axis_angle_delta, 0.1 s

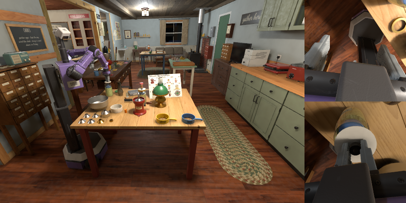R 459 46 211, -1 -1 -100, 41 -91 0, 22. L 344 226 361, 0 0 -100, 0 -100 0, 94. Base. Camera -140 -1699 730, 54 72 -43, 79 -61 -2

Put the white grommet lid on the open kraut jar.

right position: 0.2 0.9 0.0; rotation: 0.37 -0.12 0.92 1.3; gripper: 1.7
left position: 0.0 -0.1 0.0
base: 0.0 0.0 0.0
